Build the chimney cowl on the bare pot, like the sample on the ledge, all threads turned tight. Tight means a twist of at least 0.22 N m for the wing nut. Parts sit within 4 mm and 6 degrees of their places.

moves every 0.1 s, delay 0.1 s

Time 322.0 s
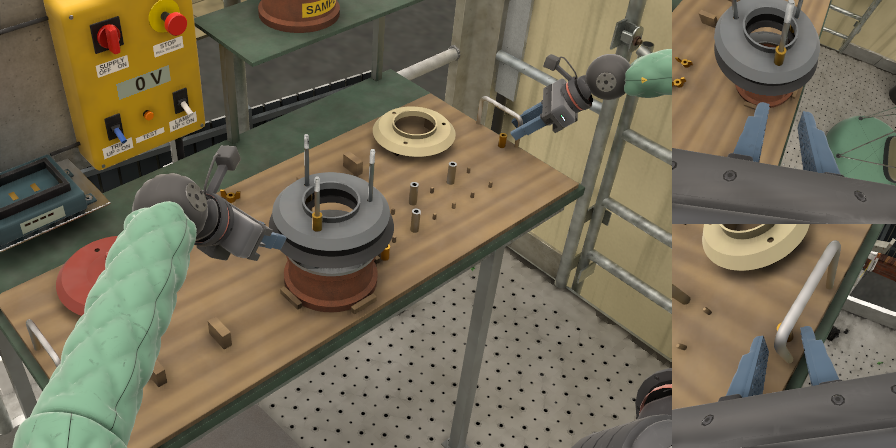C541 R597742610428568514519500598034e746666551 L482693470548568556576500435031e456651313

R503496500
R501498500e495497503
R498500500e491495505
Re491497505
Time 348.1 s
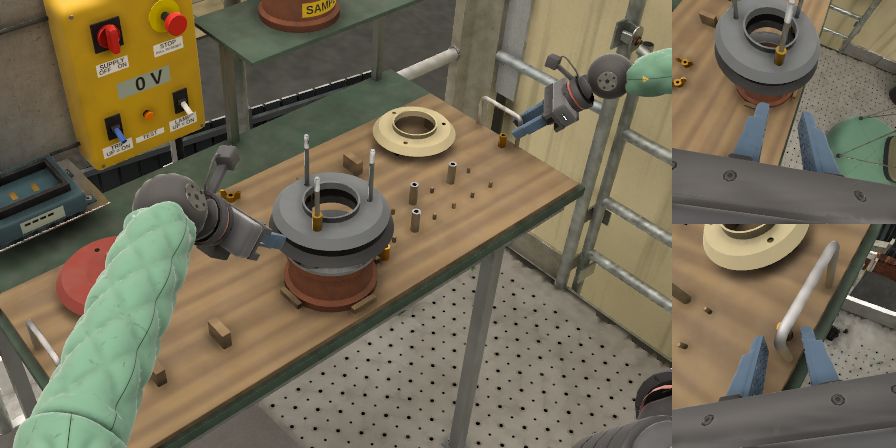C541 R597741610428568514519500598034e746665550 L482693471548568556576500435031e456651313

R498501499
hold
R500498499
hold
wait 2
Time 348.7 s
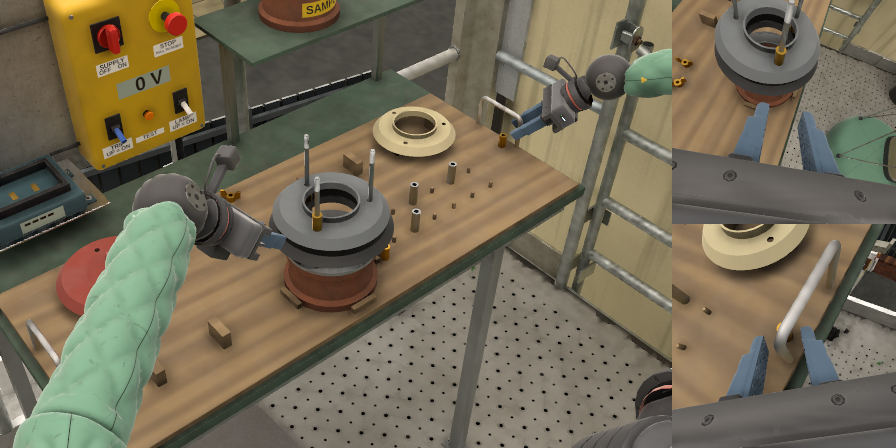C541 R597742610428568514519500598034e746665551 L482693470548568556576500435031e456651313

R502497499
R503496499
R501497500
R498500500
hold
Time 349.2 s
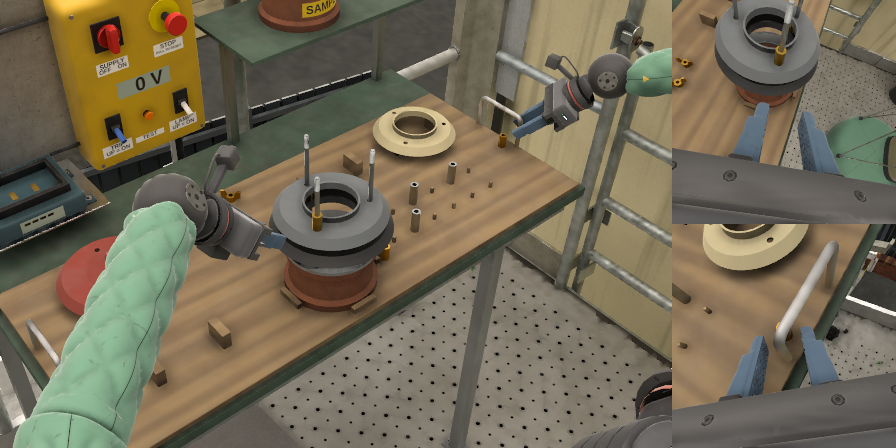C541 R597742610428568514519500598034e746665550 L482693470548568556576500435031e456651313

hold
hold
hold
hold
R502497498
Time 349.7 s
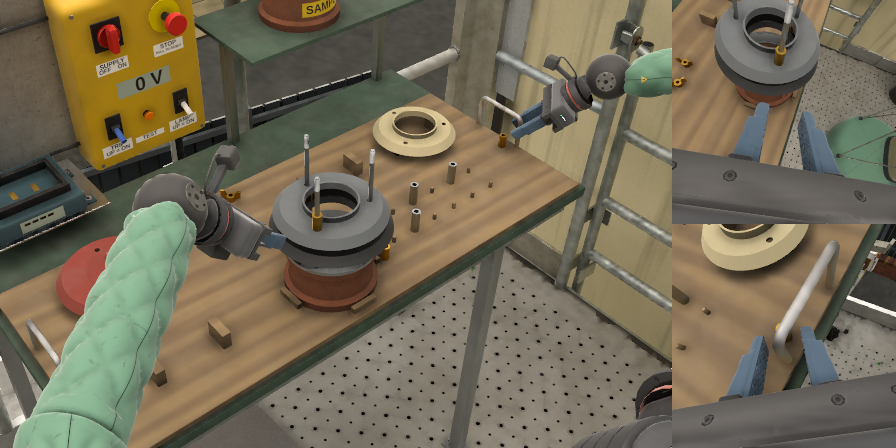C541 R597742610428568514519500598034e746665551 L482693470548568556576500435031e456651313

R503496498
R501497499
R498500499
hold
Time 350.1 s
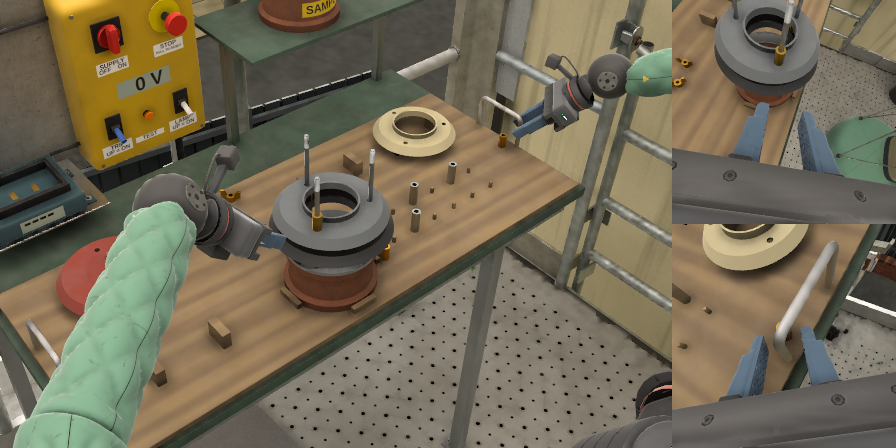C541 R597742610428568514519500598034e746665550 L482693470548568556576500435031e456651313

hold
hold
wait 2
R502497499
R503496498
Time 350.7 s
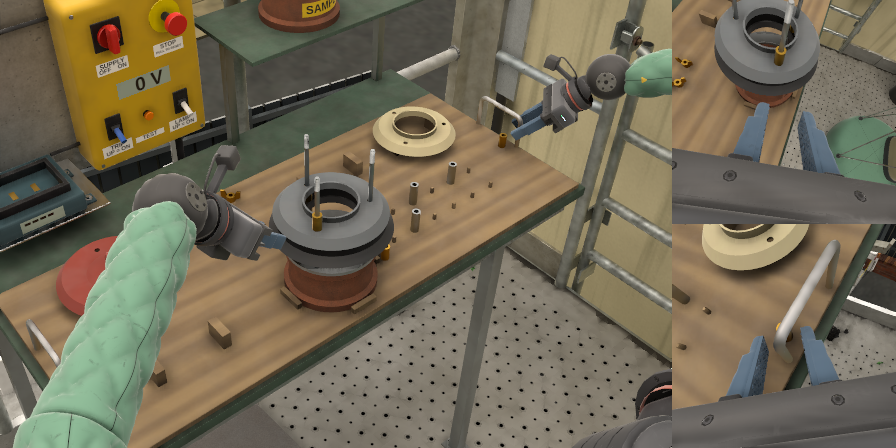C541 R597742610428568514519500598034e746665551 L482693470548568556576500435031e456651313

R501497499
R498500499
hold
hold
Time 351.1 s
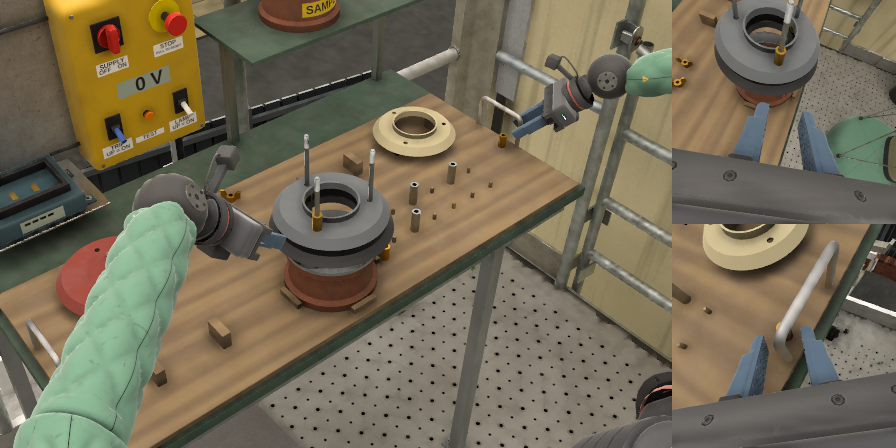C541 R597742610428568514519500598034e746666551 L482693470548568556576500435031e456651313

R500498499
hold
hold
R502497499
R503496499
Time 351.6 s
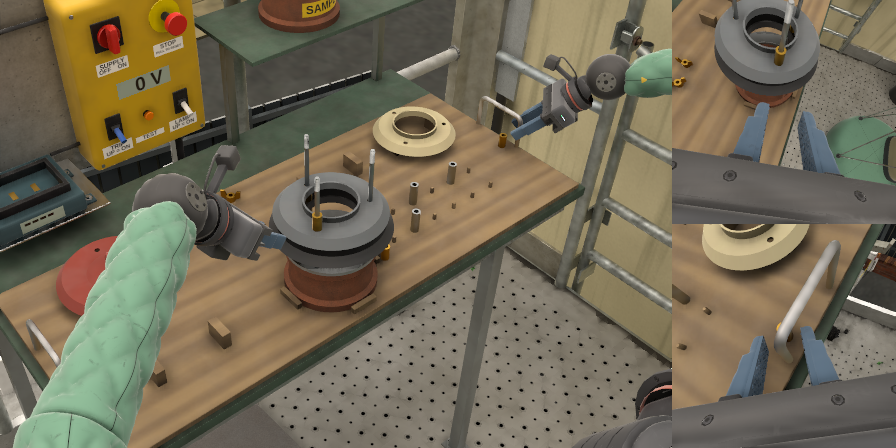C541 R597742610428568514519500598034e746666551 L482693470548568556576500435031e456651313

R501497499
R498500499
hold
hold
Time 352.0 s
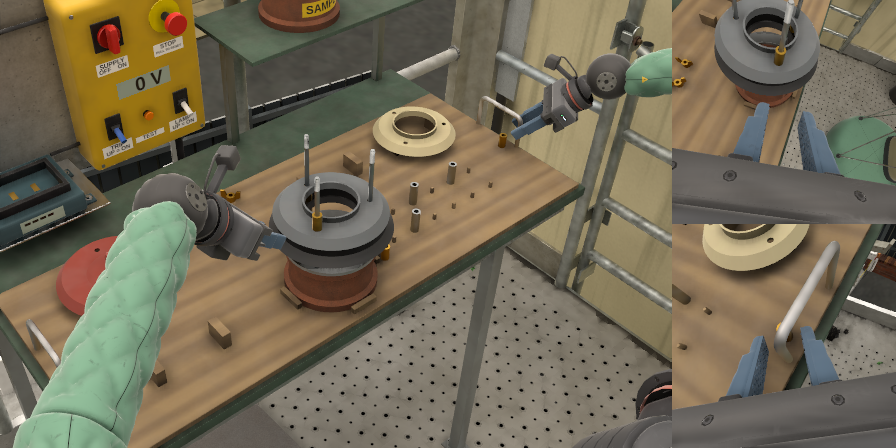C541 R597742610428568514519500598034e746666551 L482693470548568556576500435031e456651313

hold
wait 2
R502497498
R503496498
R501497499
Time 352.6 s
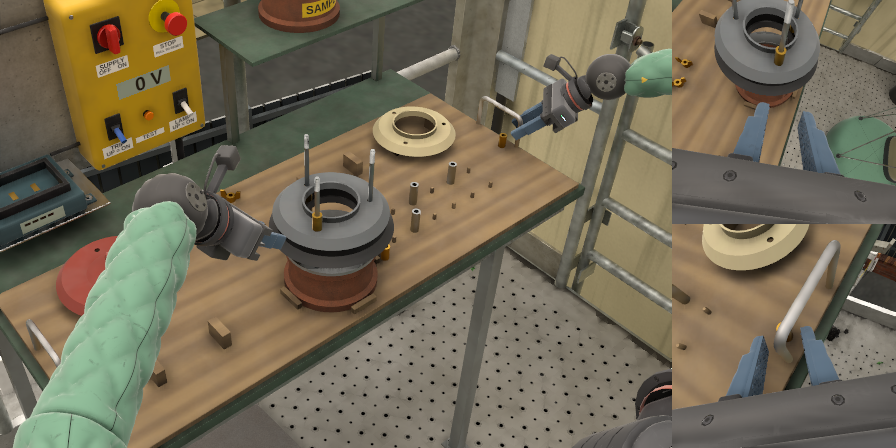C541 R597742610428568514519500598034e746666551 L482693471548568556576500435031e456651313

R498500499
hold
R499500499
hold
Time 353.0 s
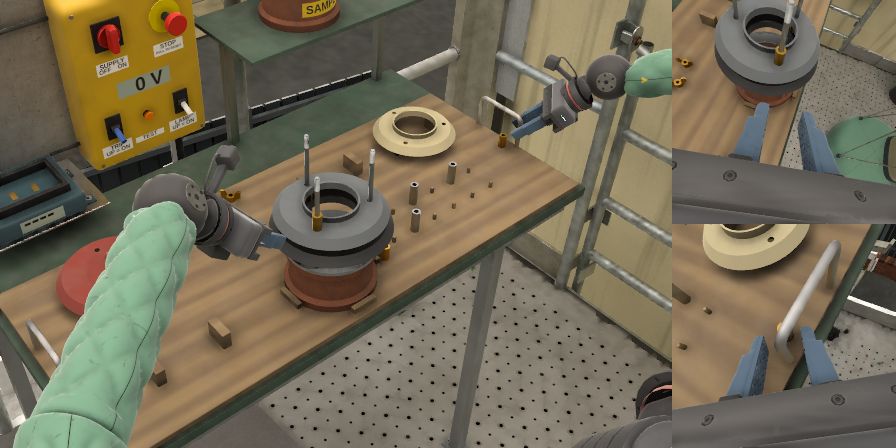C541 R597742610428568514519500598034e746666551 L482693471548568556576500435031e456651313

hold
R502496499
R503495500
R501497500
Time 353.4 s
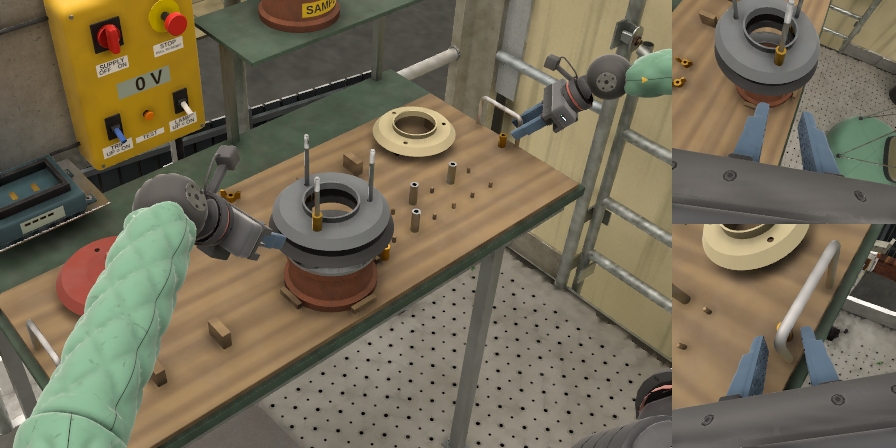C541 R597742610428568514519500598034e746666551 L482693471548568556576500435031e456651313

R499500500
R498501500
hold
hold
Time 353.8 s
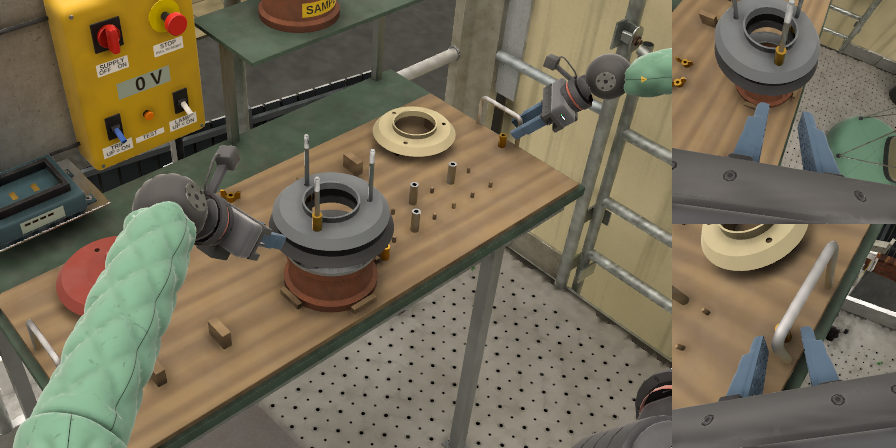C541 R597742611428568514519500598034e746666551 L482693471548568556576500435031e456651313

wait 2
R502496498
R504495497
R502497498
R498501499
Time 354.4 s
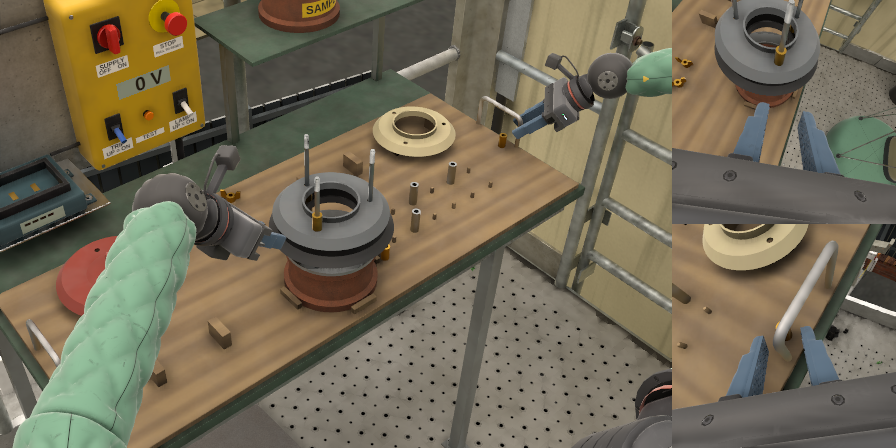C541 R598741610428568514519500598034e747666550 L482693471548568556576500435031e456651313

hold
hold
hold
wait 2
R502497499
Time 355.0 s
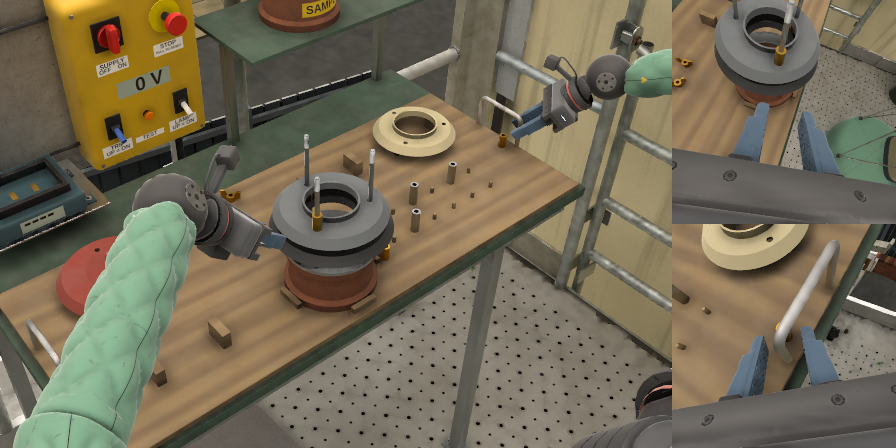C541 R597742610428568514519500598034e746666551 L482693471548568556576500435031e456651313

R503496499
R501497499
R498500499
R497500500
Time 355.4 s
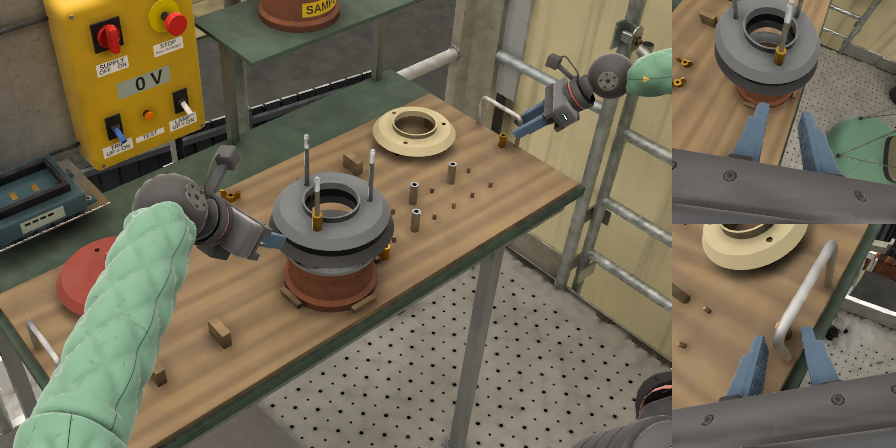C541 R598742610428568514519500598034e746666550 L482693470548568556576500435031e456651313

hold
R500498499
hold
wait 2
R502497499
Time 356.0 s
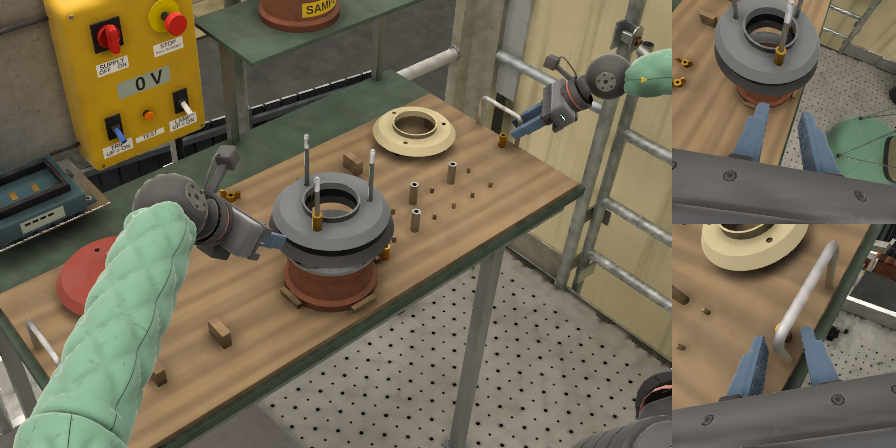C541 R597742610428568514519500598034e746666551 L482693470548568556576500435031e456651313

R503496498
R501497498
R498500499
hold
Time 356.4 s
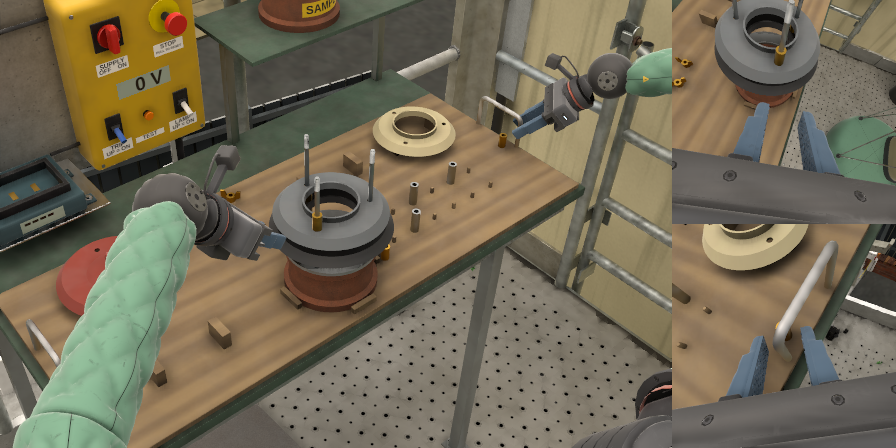C541 R597742610428568514519500598034e746666550 L482693470548568556576500435031e456651313

hold
hold
hold
hold
R502497499
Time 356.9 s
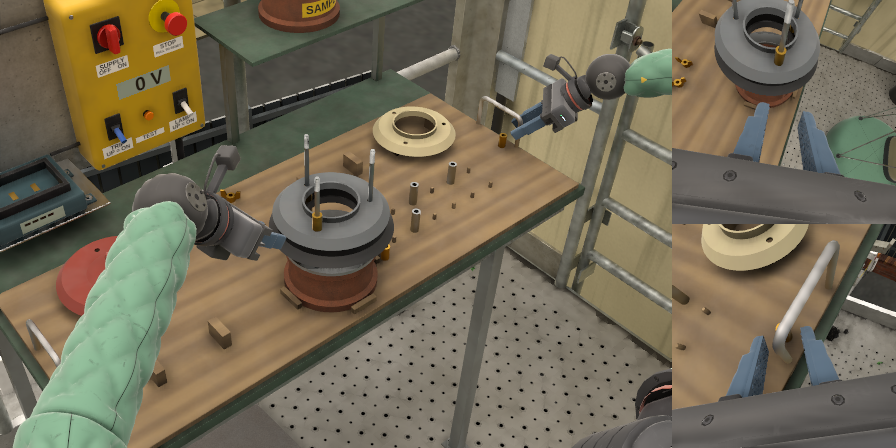C541 R597742610428568514519500598034e746666551 L482693470548568556576500435031e456651313

R503496499
R501497499e495497503
R498500499e491495505
Re492498505
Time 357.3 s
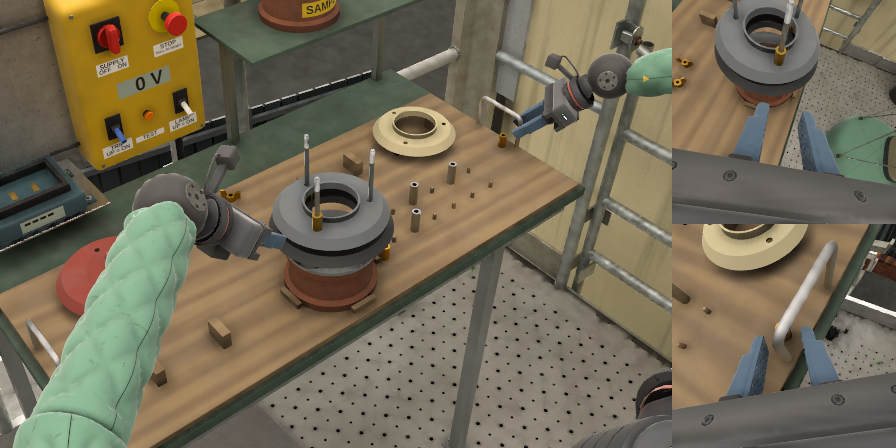C541 R597742610428568514519500598034e746666550 L482693470548568556576500435031e456651313

hold
R500498499
hold
hold
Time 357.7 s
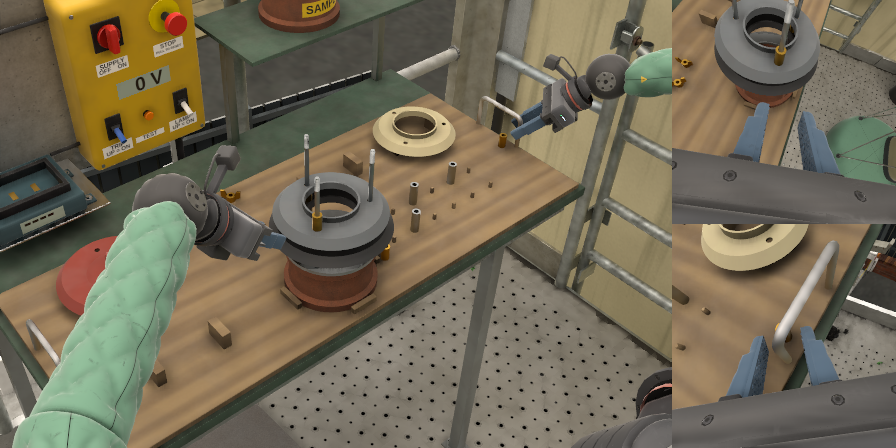C541 R597742610428568514519500598034e745665551 L482693470548568556576500435031e456651313

R502497498
R503496497
R501497498
R498500499
hold
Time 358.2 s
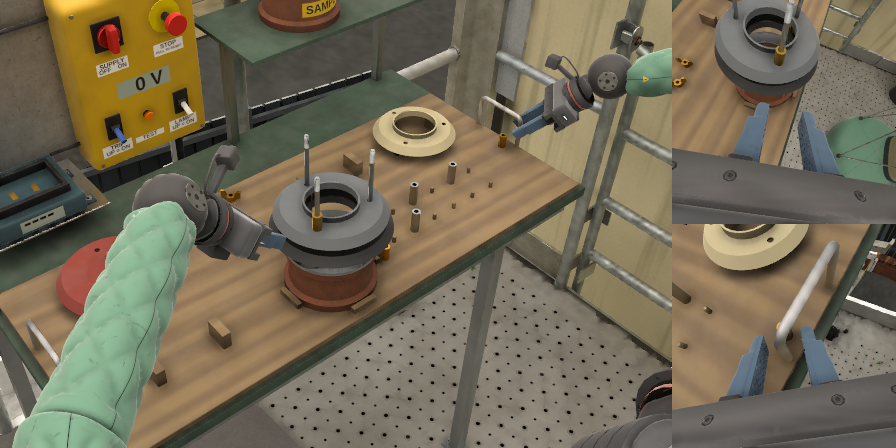C541 R597742610428568514519500598034e746665550 L482693470548568556576500435031e456651313

hold
hold
hold
hold
R502497499
